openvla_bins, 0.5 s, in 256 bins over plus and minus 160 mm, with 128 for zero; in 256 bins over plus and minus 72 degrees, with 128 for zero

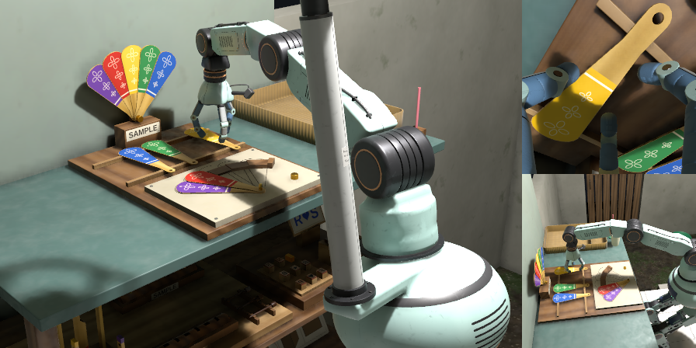R -119 -110 2033, 0 92 40, -61 32 -73, 60, tips 0 -39 147, 33 19 146, -33 19 147. Base. Camera 773, -1 -92 -40

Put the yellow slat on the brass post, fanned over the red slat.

128 142 133 128 129 128 88 128 133 128 123 125 128 133 125 128 128 128 128
